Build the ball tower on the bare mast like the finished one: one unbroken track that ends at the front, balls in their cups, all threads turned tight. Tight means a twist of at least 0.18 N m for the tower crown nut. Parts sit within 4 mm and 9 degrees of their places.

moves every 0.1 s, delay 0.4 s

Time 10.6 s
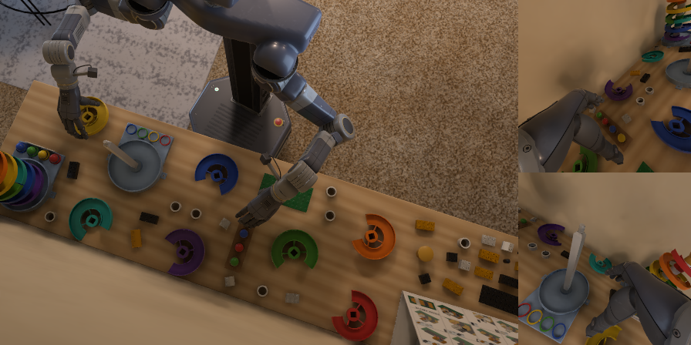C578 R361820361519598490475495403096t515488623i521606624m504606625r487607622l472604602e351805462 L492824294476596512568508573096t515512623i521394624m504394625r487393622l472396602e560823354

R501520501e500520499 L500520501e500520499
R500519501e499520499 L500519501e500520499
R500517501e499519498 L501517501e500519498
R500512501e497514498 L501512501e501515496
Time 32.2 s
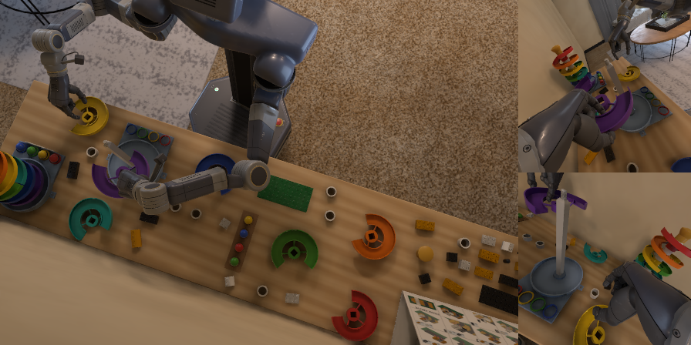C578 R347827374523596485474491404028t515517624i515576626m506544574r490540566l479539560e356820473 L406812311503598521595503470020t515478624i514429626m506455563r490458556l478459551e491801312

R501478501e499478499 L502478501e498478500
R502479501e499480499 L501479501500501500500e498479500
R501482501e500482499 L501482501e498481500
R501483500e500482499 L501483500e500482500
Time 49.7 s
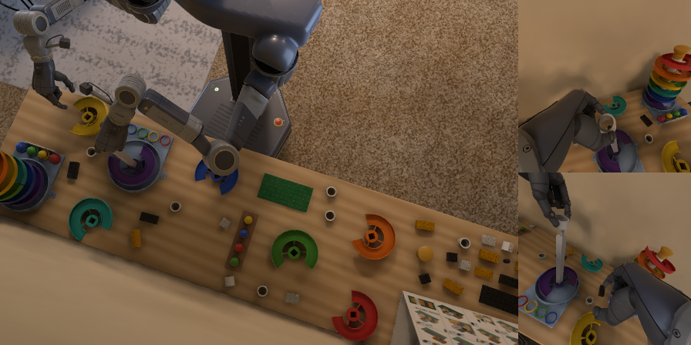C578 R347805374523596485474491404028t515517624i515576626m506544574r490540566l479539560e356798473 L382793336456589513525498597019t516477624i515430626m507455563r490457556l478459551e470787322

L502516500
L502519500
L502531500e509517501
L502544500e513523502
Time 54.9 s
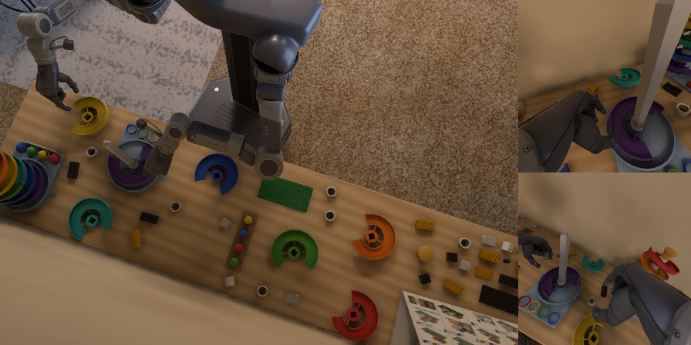C578 R351807373523596486476492403031t515515624i515578626m506544574r490540566l479539560e357799473 L404846330458590514531499595027t515483624i515424626m507457574r490460566l479461559e506817326

R546524486500490500500 L544483482498507498500e549481509
R546524486501490500500 L545483483498506498500e548480512
R547524486501491501500 L545483482498506498500e546479516
R546524486500491501500 L544483482498506498500e543478520
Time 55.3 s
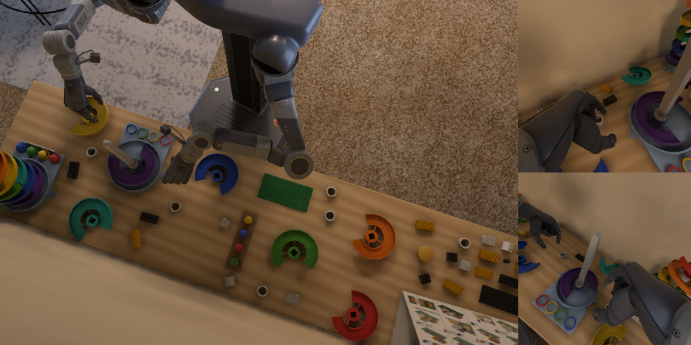C578 R369818367524597491489493401031t515515624i515578626m506544574r490540566l479539560e357804469 L424838322463592515539501592027t515483624i515424626m507457574r490460566l479461559e527813326

R546524486500491501500 L545483482497507498500e540476524
R546524486500490501500 L545483483497507498500
R546524486500490501500 L544483482498506498500
R546524485500491501500 L544483483498506498500
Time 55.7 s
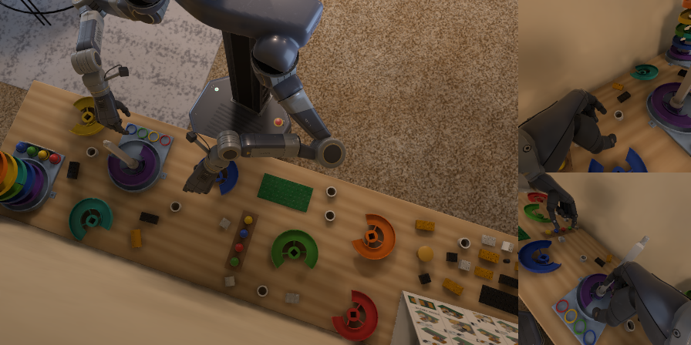C578 R390829361524597495504494400031t515515624i515578626m506544574r490540566l479539560e356809460 L444831314467593515548503588027t515483624i515424626m507457574r490460566l479461559e549804331

R546524485500491500500 L544483483497507499500
R546524486500491500500e508511464 L544483483497507499500e518490526
R545525487500491501500 L542484484497507499500
R545524486500491501500 L539485485497506499500
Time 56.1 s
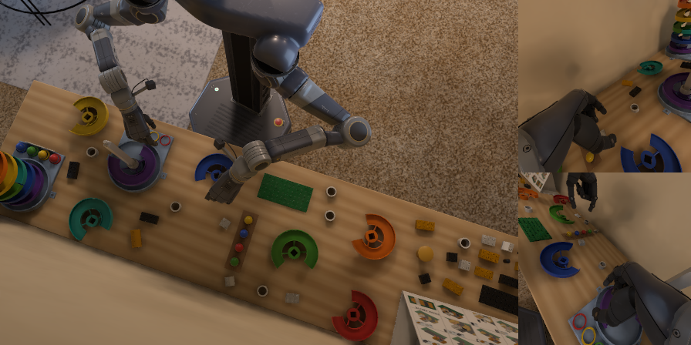C578 R408839355523597499517495402031t515515624i515578626m506544574r490540566l479539560e357815447 L462824306471595514555505583027t515483624i515424626m507457574r490460566l479461559e566795343

R544523486500491501500 L531487488498505499500
R541522488500492501500 L522491492499504499500
R531517491499494500500 L512495497
R521511494499496500500
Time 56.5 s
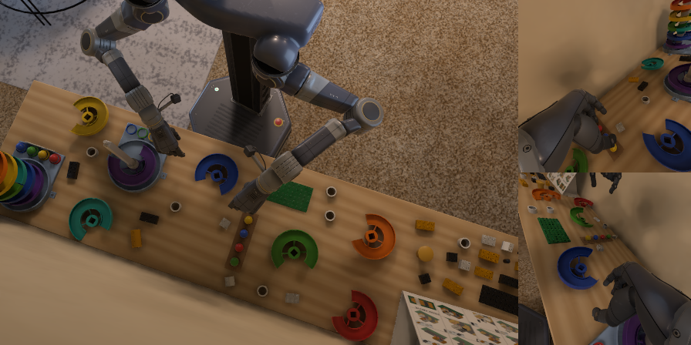C578 R431851347522598504533496406031t515515624i515578626m506544574r490540566l479539560e360821430 L483816297474596512564508576027t515483624i515424626m507457574r490460566l479461559e574791355

R511505497500497500500
R504502499
hold
hold
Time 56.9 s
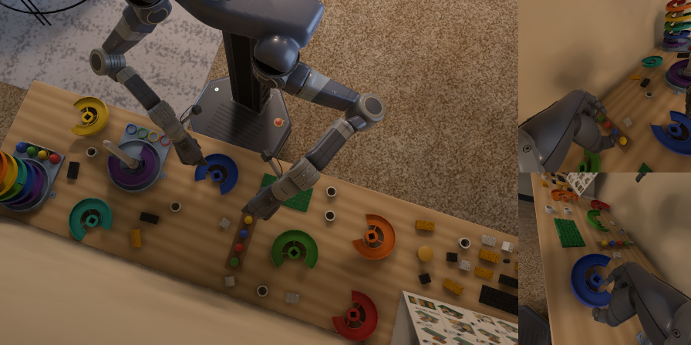C578 R447860342520598506544497410031t515515624i515578626m506544574r490540566l479539560e368825416 L492813294475596512568509573027t515483624i515424626m507457574r490460566l479461559e575791358

R500499501
hold
hold
hold
hold
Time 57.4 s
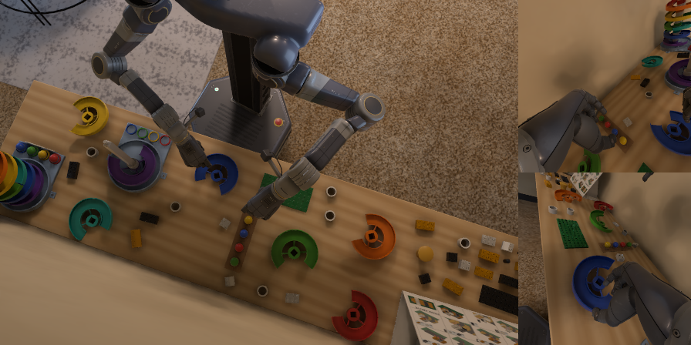C578 R449861341520598507545497411031t515515624i515578626m506544574r490540566l479539560e370825413 L492813294475596512568508573027t515483624i515424626m507457574r490460566l479461559e575791358

hold
L498499502
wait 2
L500500501
hold
R500502501e498499500
R501515501e501503503
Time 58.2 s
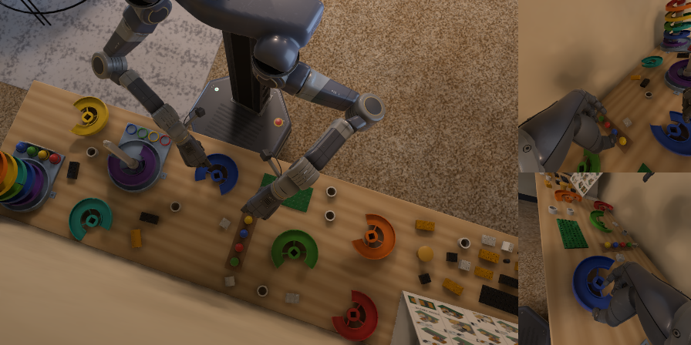C578 R449861341520598507545497411031t515515624i515578626m506544574r490540566l479539560e370825413 L491813294475596512568508573027t515483624i515424626m507457574r490460566l479461559e575791358

R502527501e506508508 Le501495499
R502529502499501500500e507509509
R502525502
R501520501
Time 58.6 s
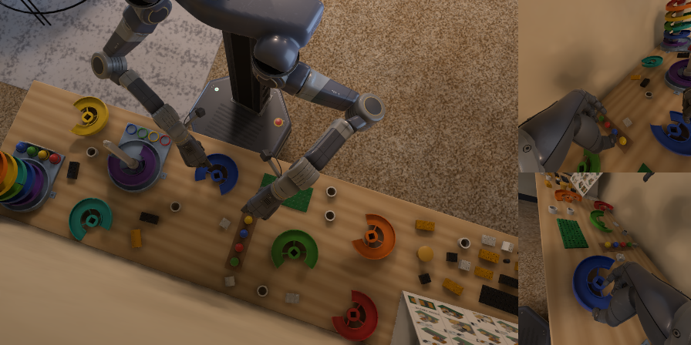C578 R449862341520598507545497411031t515515624i515578626m506544574r490540566l479539560e369825413 L492813294475596512568508573027t515483624i515424626m507457574r490460566l479461559e575791358

R500514501
R499507501
hold
hold
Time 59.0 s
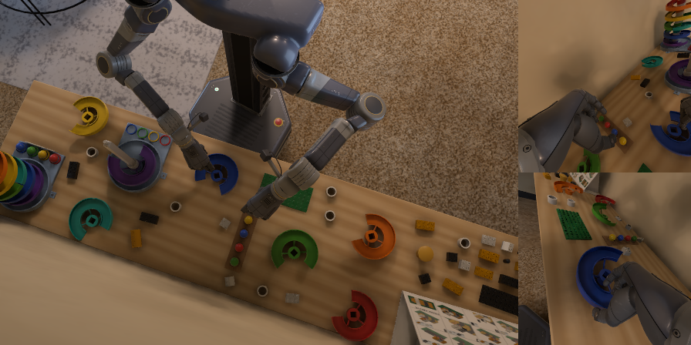C578 R450874341520598506545497411031t515515624i515578626m506544574r490540566l479539560e372828416 L492813294475596512568508573027t515483624i515424626m507457574r490460566l479461559e576790358

Rt500505500i500495500
Rt500506500i500494500
Ri500494500
Rt500504500i500493500
Rt500504500i500493500
Rt500499500i500497499
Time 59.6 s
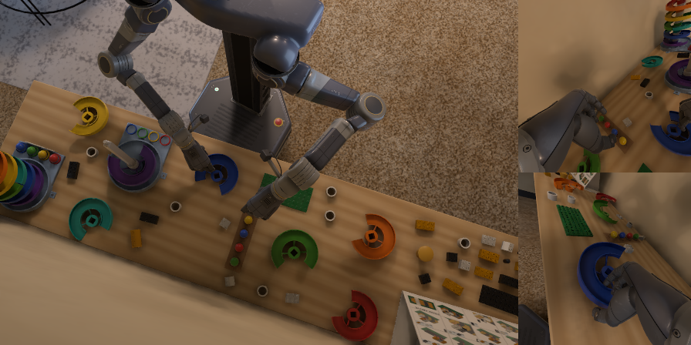C578 R450877341520598506545497411030t515516624i515577626m506544574r490540566l479539560e373829417 L492813294475596512568508573027t515483624i515424626m507457574r490460566l479461559e576790358

Rt500507499i501492498m500500499r500500499l500500499
Rt501516497i502485496m500500497r500500497l501500497
R500499501t502522494i503481494
R500492501t502521495m500500497r500500497l501501497
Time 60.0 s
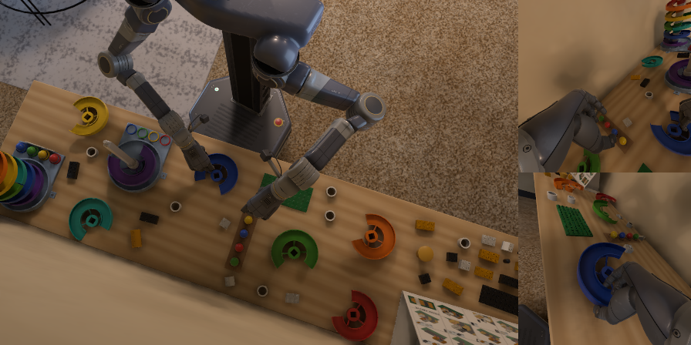C578 R450877341520598506545496411022t515520625i515571626m506544574r490540566l479539560e373829417 L492813294475596512568508573027t515483624i515424626m507457574r490460566l479461559e576790358

R499483501t502521495i503480494m500500497r500500497l501501497
R497473501i502479494m500500497
R494465500500502500500m500500497r500500497l500500498
R490457500500504500500m500500497r500500497l500500498e489488492
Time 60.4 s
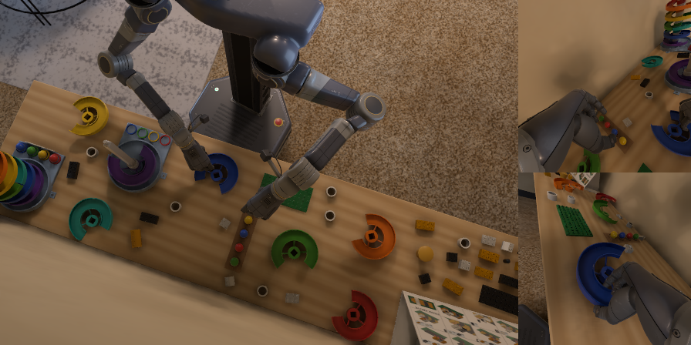C578 R450877341520598506545497411020t515521624i515569625m506544571r490540564l479539558e373829417 L492813294475596512568508573027t515483624i515424626m507457574r490460566l479461559e576790358

R486453500500505500500e487485491
R482452499500506500500m500500497r500501498l500501498e487484492
R481453499500506499500e487483491
R480453499500506499500
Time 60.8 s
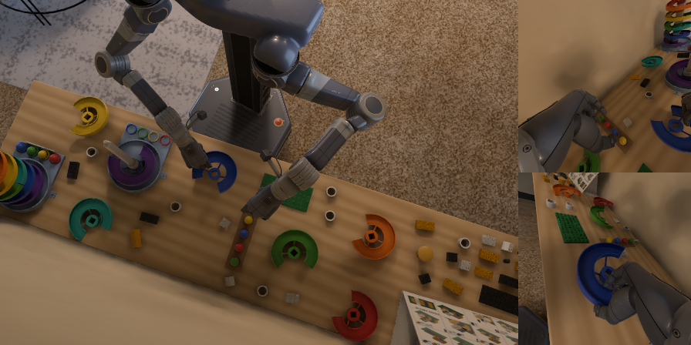C578 R449869341520598506544497410020t515522624i515569625m507544568r490540561l479540555e371827416 L492813294475596512568508573027t515483624i515424626m507457574r490460566l479461559e576790358

R479453498500507500500m500501498r500501499l500501499
R477454498500507500500
R475456498500506500500
R473457498500506500500r499501499e486474494
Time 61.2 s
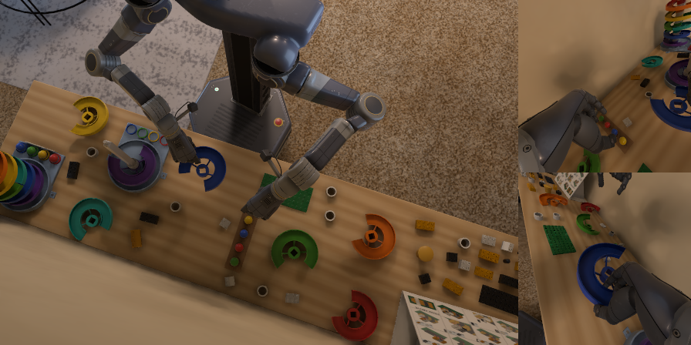C578 R443848340520598504536496407020t515522624i514569625m507544565r490540558l479540553e365820412 L492813294475596512568508573027t515483624i515424626m507457574r490460566l479461559e576790358

R471458497500507500500e485473496
R469460497500507500500
R467461497500507500500
R465462497500507500500
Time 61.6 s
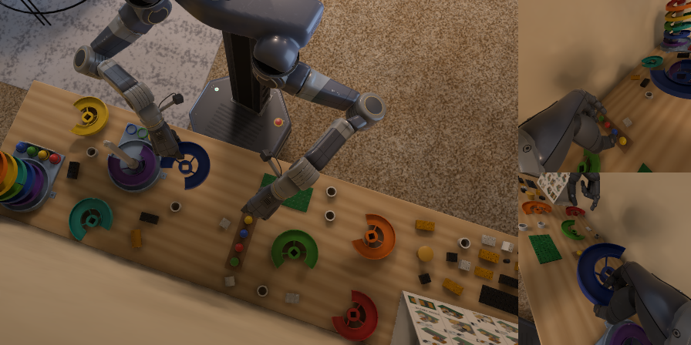C578 R431825339521598502525496403020t515522624i514569625m507545563r490541557l478541551e360812408 L492813294475596512568508573027t515483624i515424626m507457574r490460566l479461559e576790358

R464464497500506500500
R463466496500507500500
R460469496500507500500e490478507
R457474496500507500500
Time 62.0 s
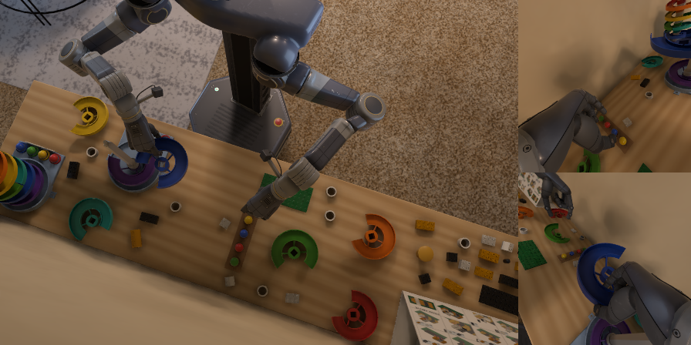C578 R418807337521598499515496401020t515522624i514569625m507545563r490542556l478542551e354801407 L492813294475596512568508573027t515483624i515424626m507457574r490460566l479461559e576790358

R455481495500508500500
R455494495500508500500
R457505496500507501500
R468508497500505501500
